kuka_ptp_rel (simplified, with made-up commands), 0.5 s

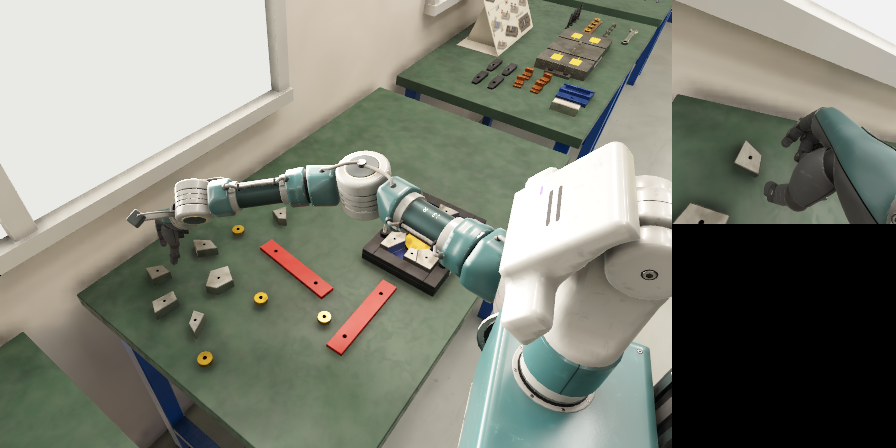R joints 86 30 -98 55 63 -54 74, 778 -222 921, 10 18 -98, 83 -55 -2, 31, tips 15 15 124, 15 79 126, 7 44 74, -10 40 66, -22 39 60. Torso joints 689. Base. Camera 177 309 1696, 26 -67 -69, -92 -38 2

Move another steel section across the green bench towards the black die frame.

PTP_REL {A1 -2.14, A2 -5.53, A3 0.38, A4 -7.81, A5 -2.56, A6 0.10, A7 6.50}
GRIP(31.1)
SET_torso({t1 2.4})
